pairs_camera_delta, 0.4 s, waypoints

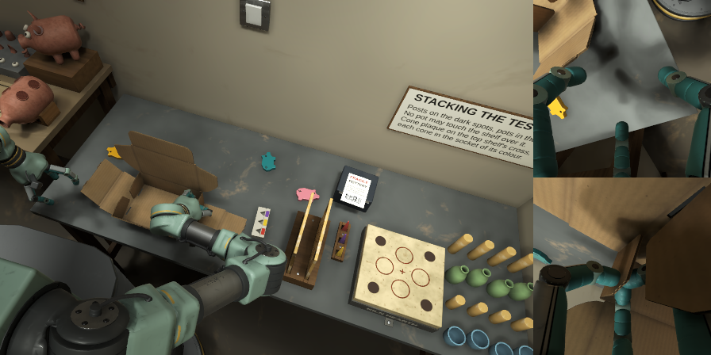R -221 91 1102, 11 -6 99, -96 -25 10, 0, tips 0 -11 132, 5 4 132, -6 4 132. L -623 26 1047, 26 49 83, -33 85 -40, 87, tips 0 51 147, 44 -25 146, -44 -26 146. Base. Camera 1034, 6 -54 -84

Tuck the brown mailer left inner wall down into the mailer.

R: position x=+0 y=+1 z=+1 grip=+1 thumb thumb_x=+0 thumb_y=+11 thumb_z=-8 index index_x=-14 index_y=-9 index_z=-13 middle middle_x=+15 middle_y=-10 middle_z=-13 | L: position x=+29 y=+27 z=+22 rotation rx=+2.4 ry=+1.0 rz=-1.9 grip=+1 thumb thumb_x=+0 thumb_y=+0 thumb_z=-1 index index_x=+0 index_y=+0 index_z=+0 middle middle_x=+0 middle_y=+0 middle_z=+0 | base forward=+0 left=+0 turn_left=+0.0
